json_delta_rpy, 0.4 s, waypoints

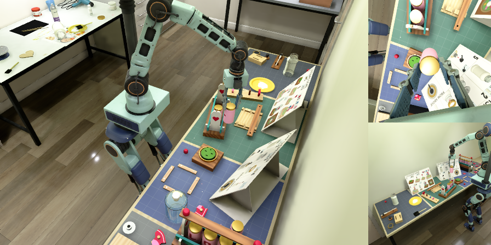R 435 169 310, 0 -1 -100, 80 59 0, 46. Base. Camera 702 -795 1141, -34 63 -70, 88 48 1

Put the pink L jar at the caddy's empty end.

{"arm": {"position": {"x": -54.7, "y": 137.5, "z": -18.5}, "rotation": {"roll": 0.4, "pitch": -0.1, "yaw": -11.9}, "grip": 0.26}, "base": {"forward": 0.0, "left": -0.2, "turn_left": 0.0}}
